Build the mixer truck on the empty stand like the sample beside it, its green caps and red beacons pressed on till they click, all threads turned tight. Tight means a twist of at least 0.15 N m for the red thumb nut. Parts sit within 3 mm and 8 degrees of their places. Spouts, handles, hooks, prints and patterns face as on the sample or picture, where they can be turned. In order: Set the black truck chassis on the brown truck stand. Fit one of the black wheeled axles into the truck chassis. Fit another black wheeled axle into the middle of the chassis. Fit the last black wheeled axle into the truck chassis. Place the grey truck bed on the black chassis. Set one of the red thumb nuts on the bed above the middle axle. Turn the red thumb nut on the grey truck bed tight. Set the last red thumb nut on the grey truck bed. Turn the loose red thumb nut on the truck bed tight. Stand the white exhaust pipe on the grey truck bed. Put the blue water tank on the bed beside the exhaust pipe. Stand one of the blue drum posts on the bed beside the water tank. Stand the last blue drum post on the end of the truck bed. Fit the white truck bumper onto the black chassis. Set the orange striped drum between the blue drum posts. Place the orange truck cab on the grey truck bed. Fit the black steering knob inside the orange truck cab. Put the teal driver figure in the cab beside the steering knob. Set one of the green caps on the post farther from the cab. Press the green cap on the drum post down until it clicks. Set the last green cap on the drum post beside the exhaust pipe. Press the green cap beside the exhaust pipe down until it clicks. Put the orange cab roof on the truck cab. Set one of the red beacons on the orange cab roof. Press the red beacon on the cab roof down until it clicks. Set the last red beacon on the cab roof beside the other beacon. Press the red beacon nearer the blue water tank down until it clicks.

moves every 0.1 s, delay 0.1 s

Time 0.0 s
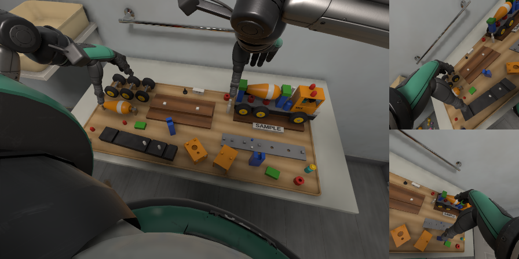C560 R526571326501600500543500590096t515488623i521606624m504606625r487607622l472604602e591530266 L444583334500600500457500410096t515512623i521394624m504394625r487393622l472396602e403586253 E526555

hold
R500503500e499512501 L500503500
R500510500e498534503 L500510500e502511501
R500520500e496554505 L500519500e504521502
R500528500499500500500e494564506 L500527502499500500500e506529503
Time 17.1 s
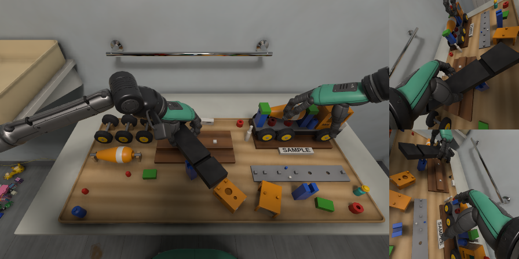C552 R576588323500600501415500553096t515488623i521606624m504606625r487607622l472604602e628537235 L493601325501600500426500433050t516486624i523421625m506422625r490457556l478458551e400563274 E500543

L516507523501464501500t501479496i500511498m500511497
L517512522501465501500t501480497i499510499m500510498e536513517
L516518521500465501500t501476496i499511499m500512497e539513515
L513524517501467501500t502467492i499516497m500516495e537515511
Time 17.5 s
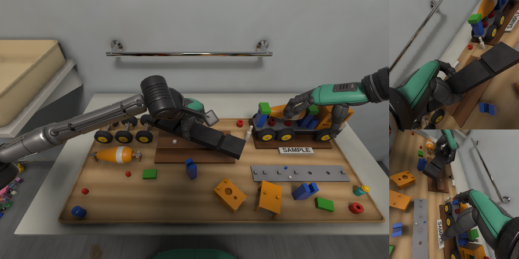C552 R576588323500600501415500553096t515488623i521606624m504606625r487607622l472604602e628537235 L498604333500600500461500408051t516487624i524422625m506422625r490457556l478458551e410567279 E500543

L508530511501472501500t503458487i498521495m499521493
L504531505501480501500t503456486
L501526502t504455485i498522495m499523493
L500518500t503457486m500522493
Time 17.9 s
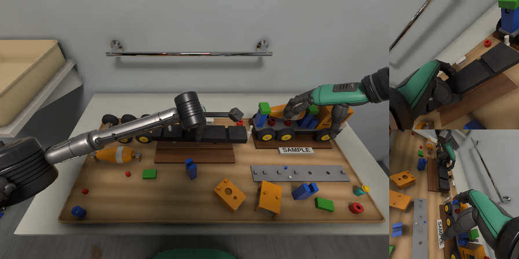C552 R576588323500600500415500553096t515488623i521606624m504606625r487607622l472604602e628537235 L502615339500600500499500400050t515487624i523422625m506422625r490457556l478458551e422573281 E500543

L500508499500500500500t503460489i499520496m500520494
Lt502467492i498517497m499517495
Lt501473494i498513498m499514496
Lt501479497i499510499m499511498
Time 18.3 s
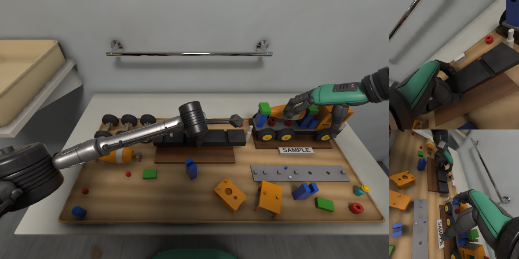C552 R576588323500600501415500553096t515488623i521606624m504606625r487607622l472604602e628537235 L502620339500600500501500400050t515487624i524422625m506422625r490457556l478458551e423575280 E500543

L499499500t500485498i500508499m500509498
L498501501t501483498
L497503501500500501500t501476496i499511498m500512497
L496504501t502464491i498517497m500517495
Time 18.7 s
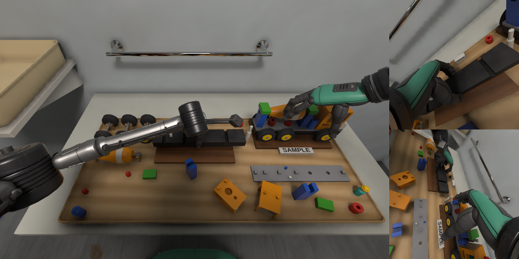C552 R576588323500600501415500553096t515488623i521606624m504606625r487607622l472604602e628537235 L501620339500600500501500400051t515488624i524422625m506422625r490457556l478458551e423575280 E500543

L497504501t504455486i498522496m499522493
L498505500t504454485i498522495
L500505500m499523492
L500505500t504458487i498521495m500522493
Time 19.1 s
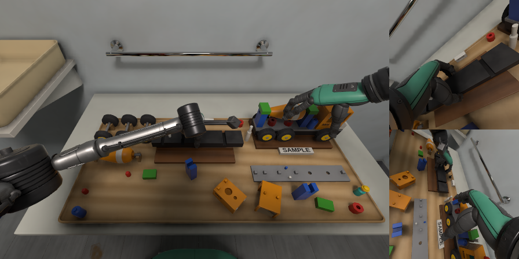C552 R576588323500600501415500553096t515488623i521606624m504606625r487607622l472604602e628537235 L500622339499600500501500400050t515487624i524422626m506422625r490457556l478458551e423576280 E500543

L500505500t503463490i499519496m500519494
L500505500t502469493i499515497m500516495
L500504500t502476496i499512498m500513497
Lt501481497i499509499m500510498
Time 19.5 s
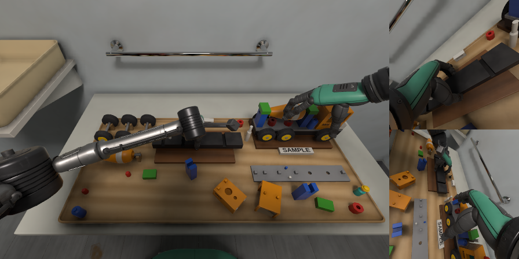C552 R576588323500600501415500553096t515488623i521606624m504606625r487607622l472604602e628537235 L500624339499600500501500400050t515487624i524422625m506422625r490457556l478458551e423576279 E500543

Lt501483498i499508499m500509498
Lt501481497
Lt502471494i499513498m499514496
Lt502470494
L500501499t501489499i500505499m500505499
L500500499t500501500i500499500m500499500
Lt500502500
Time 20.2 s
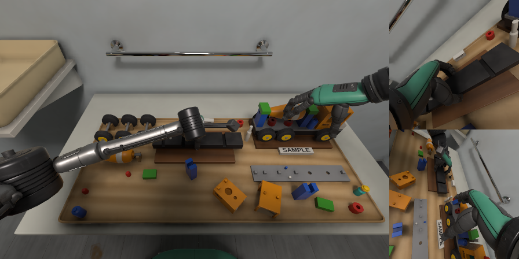C552 R576588323500600501415500553096t515488623i521606624m504606625r487607622l472604602e628537235 L500624339499600500501500400051t515488624i524422625m506422625r490457556l478458551e423576279 E500543

Lt500502500i500498500m500498500
Lt500502500i500498500m500498500
Lt500505500i500494500m500494500r500500501l500500501
L499499500t500506500i500492500m500492500r500501502l501502503
Lt500504500r500502506l501503504
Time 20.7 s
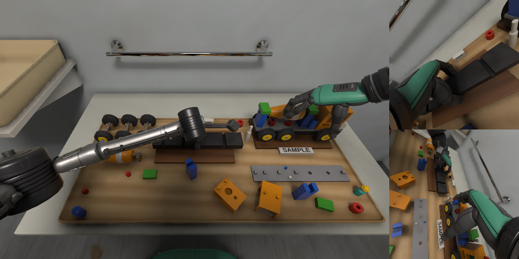C552 R576588323500600501415500553096t515488623i521606624m504606625r487607622l472604602e628537235 L500625339499600500501500400064t515494624i524415625m506415625r490458557l478458552e423576279 E500543

L500492500t500501500r500501504l500501504
L500485500l500501502
L500481500r500500502l500500502e499491505
L500483500
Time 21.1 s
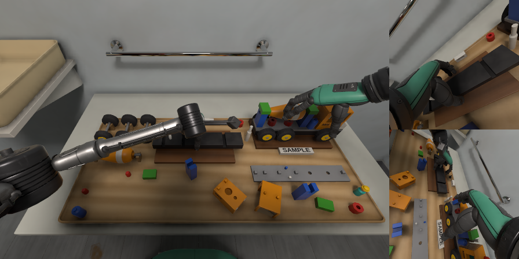C552 R576588323500600501415500553096t515488623i521606624m504606625r487607622l472604602e628537235 L500620339499600500501500400068t515495624i524412625m506412625r490459562l478460556e422575280 E500543

L500489500r500500502l501500502
Lr500500502
Lr500500502l501500502
Lr500500502
hold
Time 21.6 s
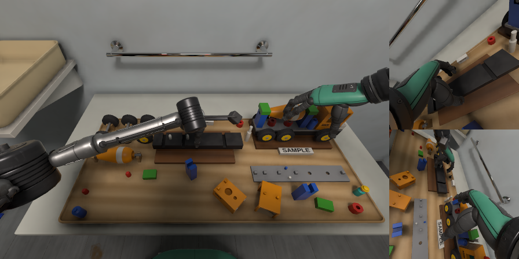C552 R576589323500600501415500553096t515488623i521606624m504606625r487607622l472604602e628537235 L500617339499600500501500400068t515495624i524412625m506412625r490459565l479460559e422574281 E500543

Li500498500
Lt500509500i499488497m500493499r500500504l500501501
Lt497524495i499473491m499479495r499494526l500501514
Lt500535487i498466486m498467489r496460548l497485538
Lt500531483i498470485m498468486r495423539l493443541
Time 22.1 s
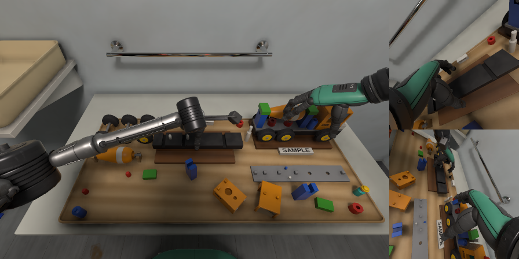C552 R576589323500600501415500553096t515488623i521606624m504606625r487607622l472604602e628537235 L500618339499600500501500400096t514511623i523393620m506399623r490458581l479463567e422574281 E500543

Lt501519486i498483489m499480490r496422515l490417512
Lm499489492r502447492l492430487
Lr503478490l498465479
Lt501501499r502491494l500490490
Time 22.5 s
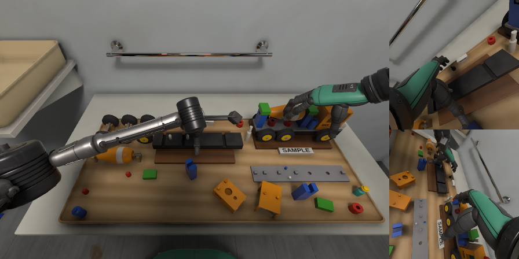C552 R576589323500600501415500553096t515488623i521606624m504606625r487607622l472604602e628537235 L500618339499600500501500400096t514536607i521370607m504371609r487373607l469378587e422574281 E500543

L496499501t501496505i500505505m500506506r501504505l503507507
L487498504t500490508i500511509m500511510r500510509
L474496509t500488509i500512510m500511510r500511509l502510510
L459494513t500489507i500512509m500508506r500506504l501503503
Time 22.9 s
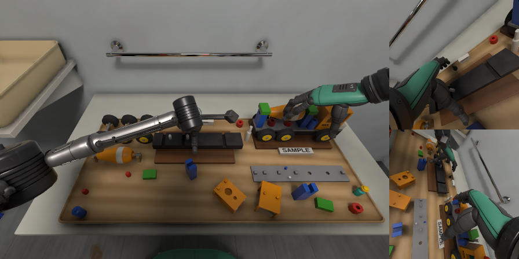C552 R576589323500600501415500553096t515488623i521606624m504606625r487607622l472604602e628537235 L497617340499600500501500400096t515530612i521377613m504378616r488378612l471384593e421573281 E500543

L450493516t500493504i500506504m500506504r500506504l500504503
L445492518t500496502i500504502e463485487
L445492518t500499501i500504501m500502500
L445492519t500495501i500509503m500505501
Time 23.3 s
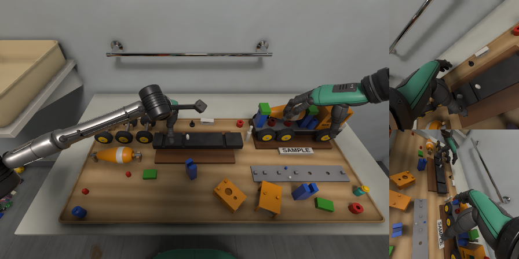C552 R576588323500600501415500553096t515488623i521606624m504606625r487607622l472604602e628537235 L477614347499600500501500400096t515521618i521386619m504385621r488385617l472389597e408569276 E500543

L447496517t500503498i500500501m500501500
L451500516t500497501i500498499
L462506512t500485504i500505501m500503501
L478511508t500498501i500500499m500499500
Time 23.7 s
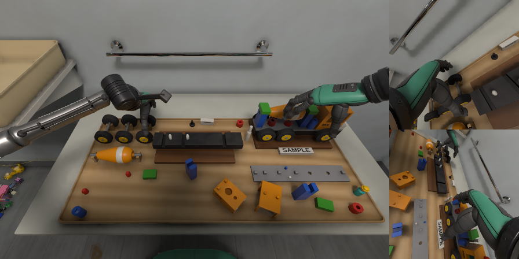C552 R576588323500600501415500553096t515488623i521606624m504606625r487607622l472604602e628537235 L457613353499600500501500400096t515519619i521388620m504387621r488385617l472389597e397564269 E500543

L491513503t500492503i500505502m500503501
L498508501t500509498i500494499m500497500
Lt500506498i500496499m500498500
hold
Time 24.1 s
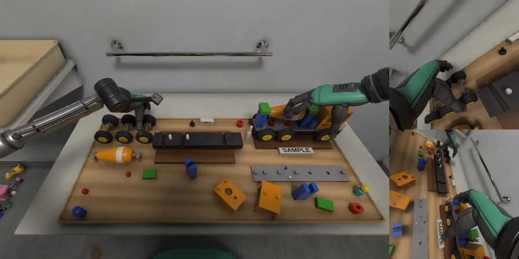C552 R576588323500600501415500553096t515488623i521606624m504606625r487607622l472604602e628537235 L453617355499600500501500400096t515517620i521388621m504387622r488385617l472389597e395565267 E500543

hold
L499505499500501500500
L498510499
L497513499e499500499
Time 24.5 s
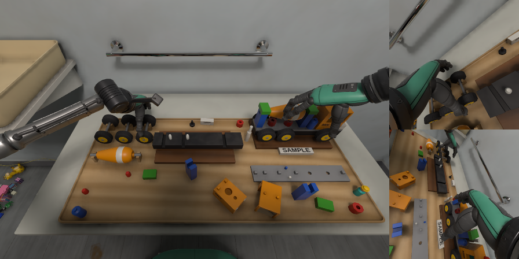C552 R576588323500600501415500553096t515488623i521606624m504606625r487607622l472604602e628537235 L452618354499600500500500400096t515519619i521387620m504386621r488385617l472389597e395565267 E500543

L499512499t500498502i500502502m500503502r500503502l500504503
L499510500t500492504i500508504m500509504r500509504l500508506
L500508500t500488505i500513505m500513504r500512504l501510507
L500504500t500488504i500513504m500513502r500512502l501509506
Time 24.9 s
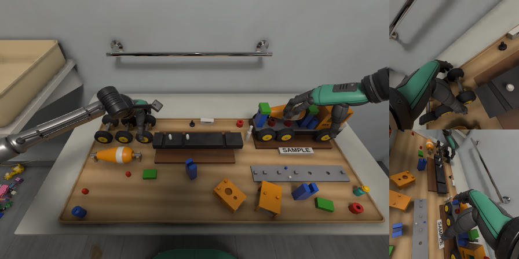C552 R576588323500600501415500553096t515488623i521606624m504606625r487607622l472604602e628537235 L452623354499600500500500400096t515513622i521394624m504394625r488393621l472395602e395566267 E500543

Lt500495501i500504501m500504500r500507501l501503502
Lt500495501i500500501m500502500r500502500l500502501
Lt500477503i500508502m500506501
Lt501460502i499519504m500512501
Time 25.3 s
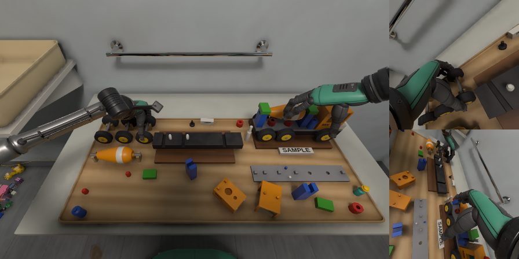C552 R576588323500600501415500553096t515488623i521606624m504606625r487607622l472604602e628537235 L452623354499600500500500400096t515511623i521395624m504396625r488400621l472400605e395566267 E500543

Lt501457501i499523504m500514501
Lt501457501i499528505m500521500r500502500
Lt501454502i499529505r500507500l500504502
hold
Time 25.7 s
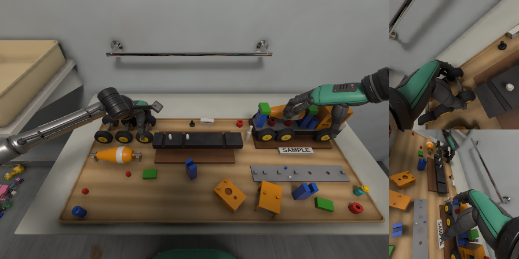C552 R576588323500600501415500553096t515488623i521606624m504606625r487607622l472604602e628537235 L452623354499600500500500400096t516509623i521395625m504396625r488401621l472401605e395566267 E500543

Lr500507501
Lt500451501r501506501
hold
hold
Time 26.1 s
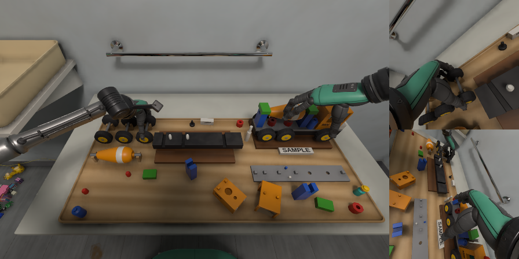C552 R576588323500600501415500553096t515488623i521606624m504606625r487607622l472604602e628537235 L452623354499600500500500400096t516510624i521396625m504397625r487405622l472404607e395566267 E500543

L500492500
L501480499
L506463496
L514455489
